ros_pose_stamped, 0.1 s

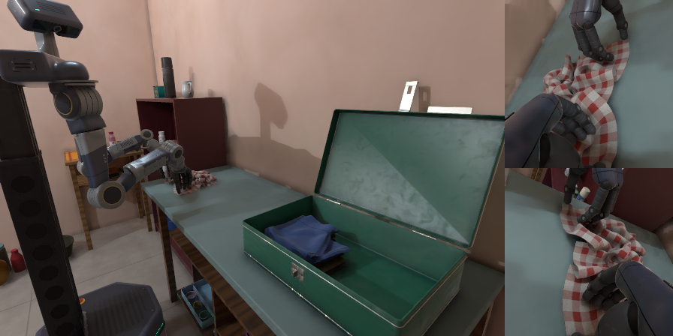R 417 -55 21, 0 0 -100, 54 84 0, 41, tips 15 19 124, 21 75 125, 4 75 125, -13 76 122, -28 77 109. L 424 146 30, 2 -3 -100, -56 83 -3, 36, tips 15 -22 124, 21 -72 125, 4 -73 125, -13 -73 122, -27 -75 109. Base. Camera 42 -1211 450, 54 79 -28, 82 -57 -3
right_pose: {position: {x: 0.4167, y: -0.0545, z: 0.0213}, orientation: {x: -0.281, y: -0.960, z: 0.002, w: 0.001}}
right_gripper: {position: 0.0412}
right_thumb: {thumb_x: 0.0147, thumb_y: 0.0188, thumb_z: 0.1245}
right_index: {index_x: 0.0209, index_y: 0.0749, index_z: 0.1255}
right_middle: {middle_x: 0.0042, middle_y: 0.0749, middle_z: 0.1253}
right_ring: {ring_x: -0.0128, ring_y: 0.0758, ring_z: 0.1218}
right_little: {little_x: -0.0277, little_y: 0.0772, little_z: 0.1093}
left_pose: {position: {x: 0.4235, y: 0.1460, z: 0.0297}, orientation: {x: -0.293, y: 0.956, z: -0.016, w: 0.004}}
left_gripper: {position: 0.0358}
left_thumb: {thumb_x: 0.0145, thumb_y: -0.0217, thumb_z: 0.1244}
left_index: {index_x: 0.0209, index_y: -0.0724, index_z: 0.1254}
left_middle: {middle_x: 0.0037, middle_y: -0.0726, middle_z: 0.1250}
left_ring: {ring_x: -0.0128, ring_y: -0.0729, ring_z: 0.1219}
left_little: {little_x: -0.0273, little_y: -0.0746, little_z: 0.1094}
base: {forward: 0.0000, left: 0.0000, turn_left: 0.000}

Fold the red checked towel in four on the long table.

right_pose: {position: {x: 0.4171, y: -0.0536, z: 0.0215}, orientation: {x: -0.289, y: -0.957, z: 0.002, w: 0.001}}
right_gripper: {position: 0.0415}
right_thumb: {thumb_x: 0.0149, thumb_y: 0.0187, thumb_z: 0.1245}
right_index: {index_x: 0.0208, index_y: 0.0750, index_z: 0.1255}
right_middle: {middle_x: 0.0042, middle_y: 0.0750, middle_z: 0.1253}
right_ring: {ring_x: -0.0128, ring_y: 0.0759, ring_z: 0.1218}
right_little: {little_x: -0.0277, little_y: 0.0774, little_z: 0.1093}
left_pose: {position: {x: 0.4250, y: 0.1451, z: 0.0262}, orientation: {x: -0.299, y: 0.954, z: -0.007, w: 0.002}}
left_gripper: {position: 0.0414}
left_thumb: {thumb_x: 0.0146, thumb_y: -0.0187, thumb_z: 0.1244}
left_index: {index_x: 0.0209, index_y: -0.0749, index_z: 0.1254}
left_middle: {middle_x: 0.0037, middle_y: -0.0755, middle_z: 0.1250}
left_ring: {ring_x: -0.0128, ring_y: -0.0755, ring_z: 0.1218}
left_little: {little_x: -0.0271, little_y: -0.0772, little_z: 0.1093}
base: {forward: 0.0001, left: 0.0000, turn_left: 0.000}
